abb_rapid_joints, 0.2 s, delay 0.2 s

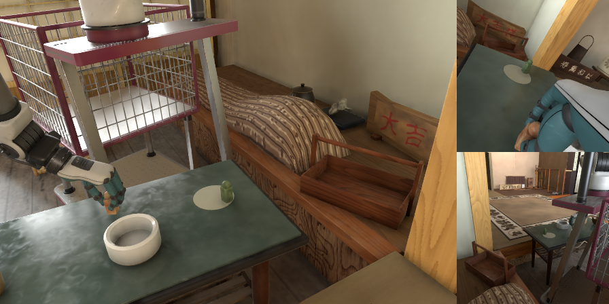R joints 54 80 -14 121 -90 -56 -21, 468 -304 532, 4 15 -99, 72 68 14, 19, tips 15 26 125, 21 59 126, 3 60 125, -12 53 122. Camera 1154 -533 1002, -65 59 -48, 69 72 -6
MoveAbsJ [54.3,79.6,-13.9,120.6,-90.1,-55.9,-21.3], vmax, fine, tool0;
g_MoveTo 18.9;
Set_thumb [14.9,25.7,124.6];
Set_index [21.0,59.3,125.5];
Set_middle [3.5,59.9,125.2];
Set_ring [-12.4,52.9,121.9];

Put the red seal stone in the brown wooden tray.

MoveAbsJ [48.6,78.8,-6.6,130.7,-73.6,-54.2,-31.3], vmax, fine, tool0;
g_MoveTo 4.4;
Set_thumb [16.8,43.9,120.1];
Set_index [20.3,47.8,121.6];
Set_middle [3.9,53.5,122.6];
